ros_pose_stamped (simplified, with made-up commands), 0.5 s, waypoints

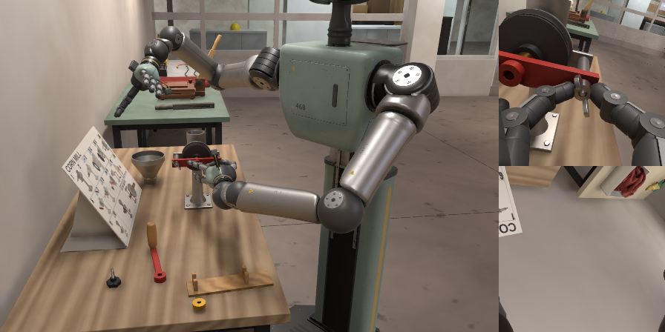R 461 -406 415, 68 52 -51, -24 82 52, 126, tips 0 -86 138, 23 83 141, 0 84 141, -23 84 141. L 243 -300 199, -56 -83 2, -82 55 16, 10, tips 0 15 145, 23 -86 142, 0 -13 146, -23 -77 145. Base. Camera 1074 723 696, -64 -68 -36, -73 69 1
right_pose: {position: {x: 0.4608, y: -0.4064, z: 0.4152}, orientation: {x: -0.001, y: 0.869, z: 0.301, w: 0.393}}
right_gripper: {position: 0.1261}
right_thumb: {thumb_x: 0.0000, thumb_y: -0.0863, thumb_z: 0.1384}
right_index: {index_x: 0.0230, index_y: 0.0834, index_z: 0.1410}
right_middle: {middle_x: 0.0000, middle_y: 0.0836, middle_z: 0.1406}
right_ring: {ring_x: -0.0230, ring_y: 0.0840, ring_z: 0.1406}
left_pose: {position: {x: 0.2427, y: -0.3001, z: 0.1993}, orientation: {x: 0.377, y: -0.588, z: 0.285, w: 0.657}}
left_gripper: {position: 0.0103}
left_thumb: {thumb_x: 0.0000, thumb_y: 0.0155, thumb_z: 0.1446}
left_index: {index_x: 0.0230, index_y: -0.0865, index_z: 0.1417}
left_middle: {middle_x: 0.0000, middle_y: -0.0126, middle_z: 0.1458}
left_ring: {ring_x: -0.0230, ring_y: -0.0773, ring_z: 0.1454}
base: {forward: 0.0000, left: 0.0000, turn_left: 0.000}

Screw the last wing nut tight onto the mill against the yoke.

right_pose: {position: {x: 0.4600, y: -0.4066, z: 0.4153}, orientation: {x: -0.001, y: 0.869, z: 0.301, w: 0.393}}
right_thumb: {thumb_x: 0.0000, thumb_y: -0.0862, thumb_z: 0.1385}
right_index: {index_x: 0.0230, index_y: 0.0837, index_z: 0.1408}
right_middle: {middle_x: 0.0000, middle_y: 0.0842, middle_z: 0.1412}
right_ring: {ring_x: -0.0230, ring_y: 0.0837, ring_z: 0.1405}
left_pose: {position: {x: 0.2400, y: -0.3011, z: 0.2008}, orientation: {x: -0.013, y: -0.697, z: 0.589, w: 0.410}}
left_gripper: {position: 0.0002}
left_thumb: {thumb_x: 0.0000, thumb_y: 0.0065, thumb_z: 0.1409}
left_index: {index_x: 0.0230, index_y: -0.0886, index_z: 0.1403}
left_middle: {middle_x: 0.0000, middle_y: 0.0025, middle_z: 0.1396}
left_ring: {ring_x: -0.0230, ring_y: -0.0772, ring_z: 0.1454}
base: {forward: -0.0001, left: -0.0001, turn_left: 0.000}
